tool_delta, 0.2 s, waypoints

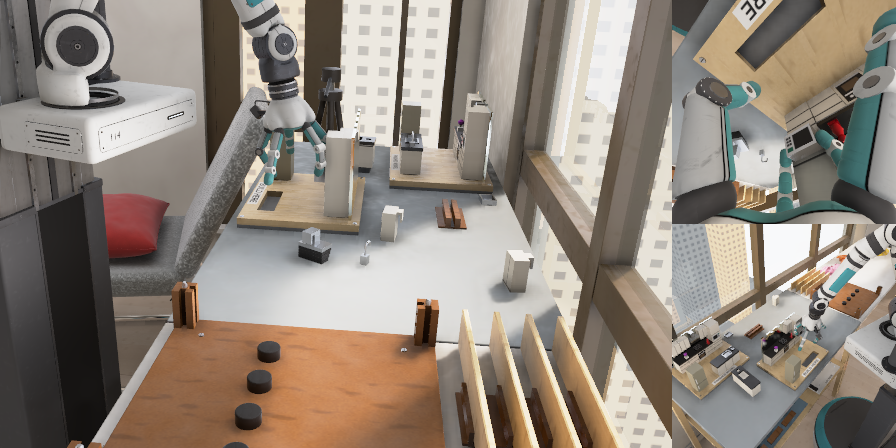R -62 414 1333, 20 98 -3, 97 -20 -12, 91, tips 0 -55 147, 113 -37 129, 29 44 147, -29 45 146, -113 -36 129. Base. Camera 518, 1 37 93, 100 -4 0

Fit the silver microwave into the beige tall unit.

R500500500500500500507t500497500i500501500m499506499r502506500l500500500 B500500500
